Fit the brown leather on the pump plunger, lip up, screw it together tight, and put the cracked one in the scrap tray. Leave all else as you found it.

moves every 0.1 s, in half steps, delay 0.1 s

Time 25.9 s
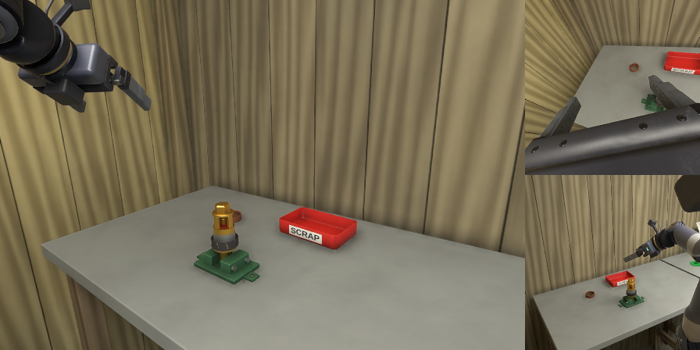C516 R438507391514551585599499484110e355467304

hold
B503496500
B511485500
B520472500
B526464500
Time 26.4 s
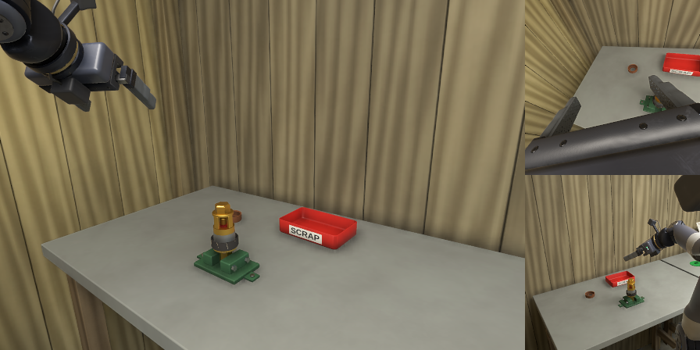C516 R442507392514551585599499484110e358467305

B526463499
B520470499
B511484500
hold
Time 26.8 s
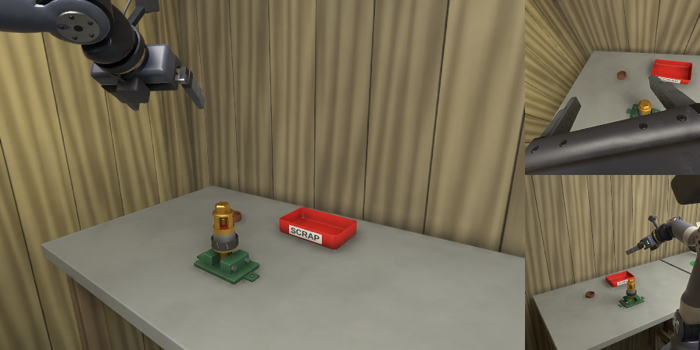C516 R461508396514551585599499484110e375467309

hold
hold
hold
R502502501
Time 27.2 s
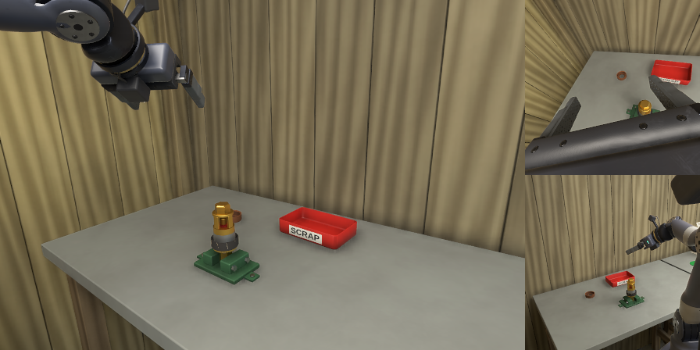C516 R460507396514551585599499484110e376467310

R503508504494498504500
R506520510486498511500
R513536515475496519500
R517552520465496525500
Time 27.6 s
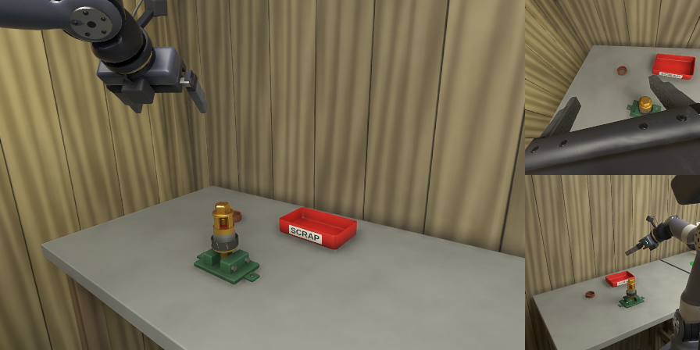C516 R460510397510557581599503485110e379467310

R522564520457500528500
R525568517452502525500
R531568515449506522500
R534568512446510518500
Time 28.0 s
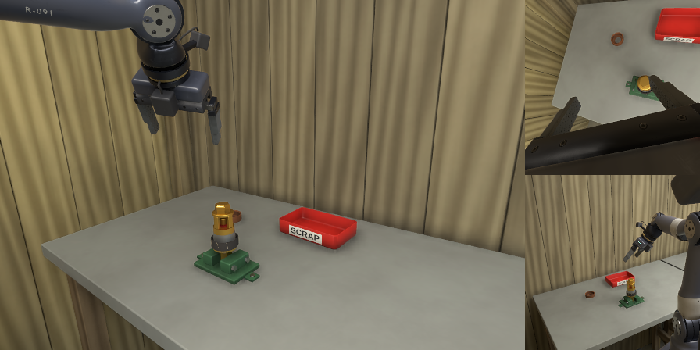C516 R465524402497581558597517482110e397463319

R538566510446514511500
R540564509446518505500
R539556510449520499500
R538546510453518495500
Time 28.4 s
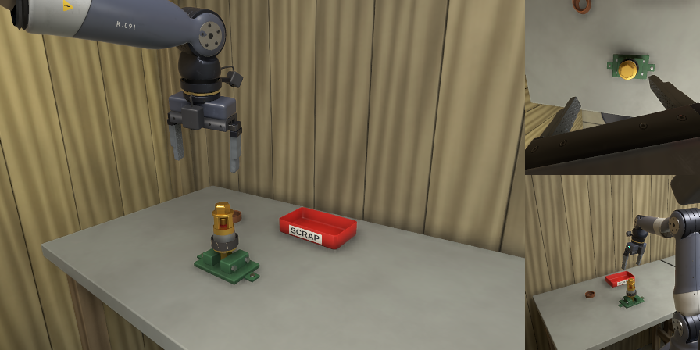C516 R474538404495597522592513464110e414465333

R528532507468514493500
R518520504480510495500
R507508499490506497500
R503502499
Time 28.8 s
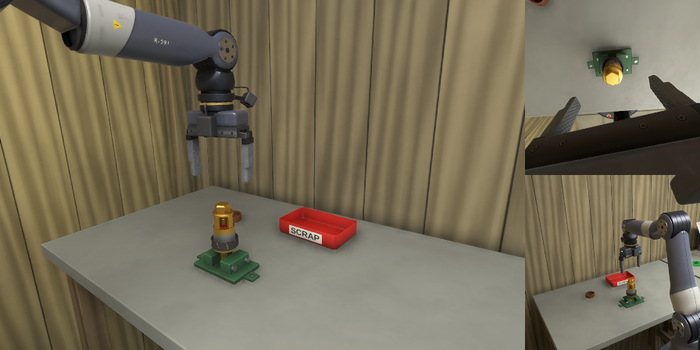C516 R479545406500600500589501454110e423469345

hold
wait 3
R499498497
R497498496
hold
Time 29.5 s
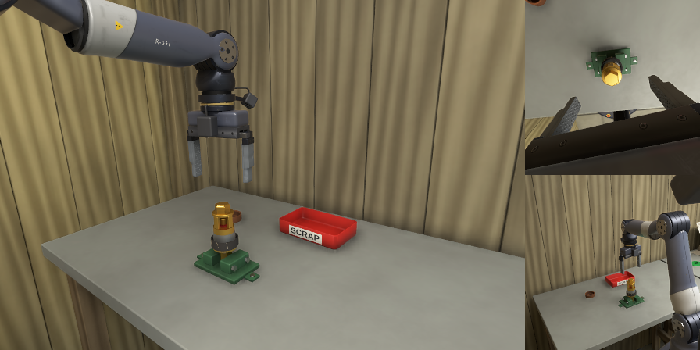C516 R479545406500600500589500453110e423469345

hold
hold
R500508500500500500460
R500520500500502500460
R502538501500506500460
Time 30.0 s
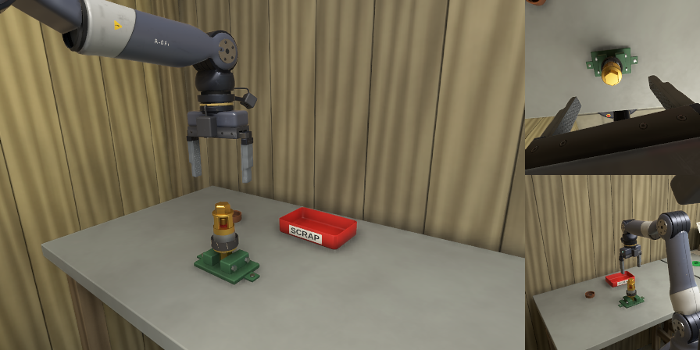C516 R479545406500600500589500453104e423469345

R502554501500506500464
R499558502500504500500
R498556499
R498552499501502498500
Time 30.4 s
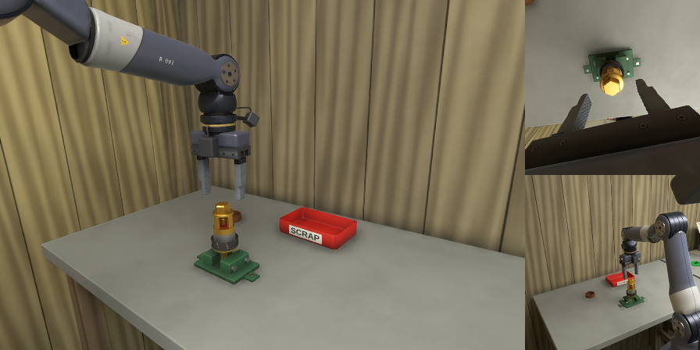C516 R479556406500600500587500450068e425471348

R501548498
R501538498
R501526498
R498512499
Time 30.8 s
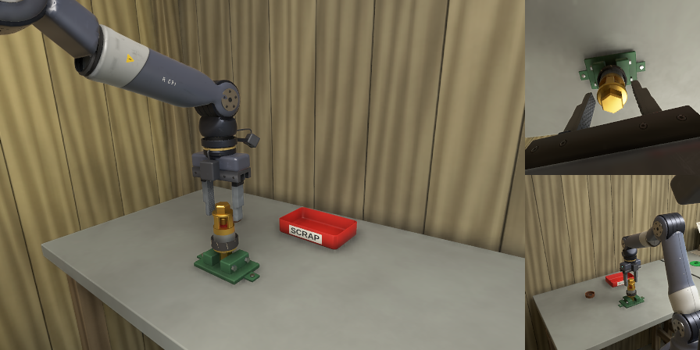C516 R479566406500600500586500449059e427472350

hold
hold
hold
R501500498500500500493
R501502498500500500473
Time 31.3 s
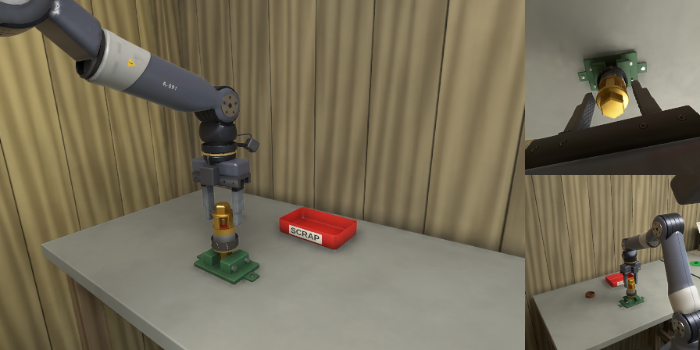C516 R479568406500600500586500449059e428472350

hold
hold
R501500498
R501500498500492500500
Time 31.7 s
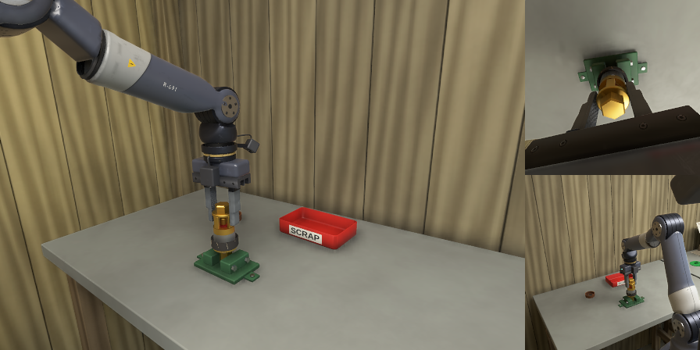C516 R479568406500600500586500449044e428472351

R501500498500454500500
R501500498499412502500
R501500498501392503500
R501500498501386503500
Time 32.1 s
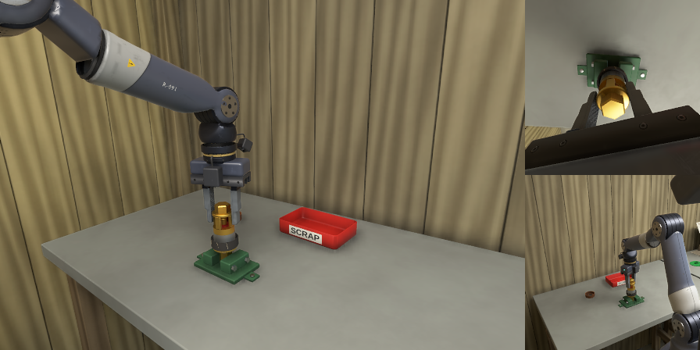C516 R479568406500600500598500480044e428472351

R504500497501386503500
R504500497501388503500
R504500497501386503500
R505500498499386502500
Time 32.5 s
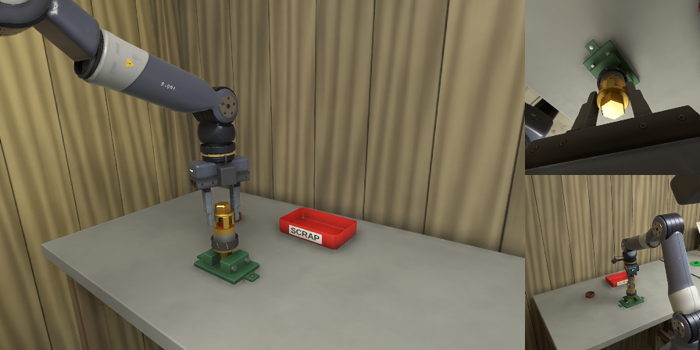C516 R478568406501600500581499559044e427472350

R505500498499388502500
R505500498499388502500
R504500500499388502500
R506500501499386502500
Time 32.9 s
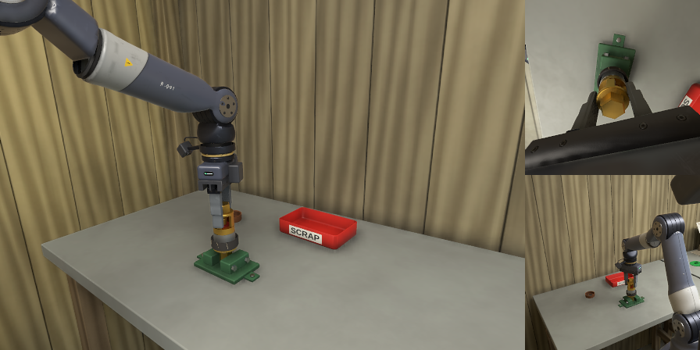C516 R478568406501600501510499599044e427472350

R506500501499386502500
R506500501500386500500
R505500503500386500500
R505500503502386501500
